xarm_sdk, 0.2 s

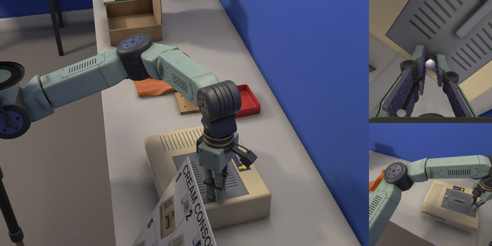R 680 -344 880, 0 0 -100, 74 68 0, 14. Camera 437 -1158 1706, 17 78 -60, 97 -24 -4
arm.set_servo_cartesian([680.5, -344.3, 879.9, -179.9, -0.2, 132.7])
arm.set_gripper_position(97)

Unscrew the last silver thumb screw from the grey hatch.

arm.set_servo_cartesian([681.4, -344.8, 881.9, -179.9, -0.2, 162.2])
arm.set_gripper_position(58)
